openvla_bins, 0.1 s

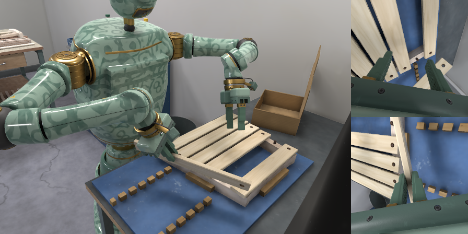R -10 108 722, 41 65 64, -40 76 -51, 11. L 199 29 835, 4 100 4, 28 3 -96, 64. Base. Camera 605, 2 -87 -49

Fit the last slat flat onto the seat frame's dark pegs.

140 123 133 137 122 120 0 126 124 124 120 137 130 148 128 128 128
